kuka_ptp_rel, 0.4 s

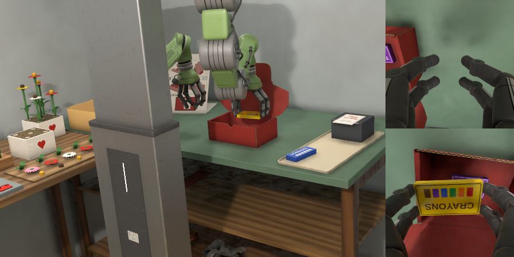R joints -24 -6 39 78 122 144 49, 449 -41 115, 0 -2 -100, -13 99 -2, 90, tips 19 -55 147, 18 51 147, -18 52 147, -18 -54 146. L joints 8 -30 58 83 136 134 34, 429 225 130, 10 -7 -99, 1 100 -7, 30, tips 18 23 147, 18 -23 147, -18 -23 147, -18 23 146. Torso joints 766. Base. Camera -1084 -1077 629, 72 63 -29, 63 -77 -9

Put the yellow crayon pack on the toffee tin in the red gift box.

R: PTP_REL {A1 -4.35, A2 5.90, A3 -4.97, A4 -1.87, A5 1.87, A6 -2.13, A7 12.53}
R: GRIP(74.9)
L: PTP_REL {A1 -0.11, A2 -0.13, A3 0.05, A4 0.14, A5 -0.07, A6 0.03, A7 0.08}
L: GRIP(30.4)
